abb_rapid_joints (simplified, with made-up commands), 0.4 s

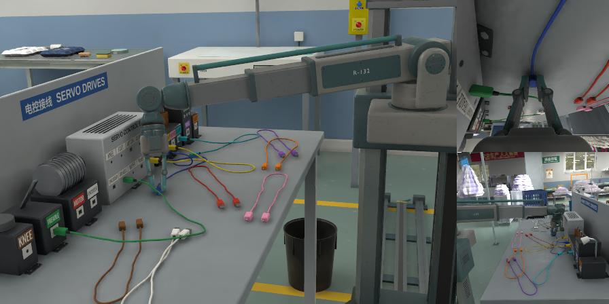R joints 67 84 142 144 22 -86 -96, 418 -644 21, 34 17 -93, -46 89 0, 14. Torso joints 634. Base. Camera 1686 -49 537, -91 -29 -30, -29 96 -4
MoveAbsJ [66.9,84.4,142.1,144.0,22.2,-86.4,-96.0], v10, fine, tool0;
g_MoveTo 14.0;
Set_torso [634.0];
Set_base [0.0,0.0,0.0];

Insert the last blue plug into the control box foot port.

MoveAbsJ [67.6,87.9,135.2,137.1,22.2,-86.9,-88.2], v150, fine, tool0;
g_MoveTo 0.0;
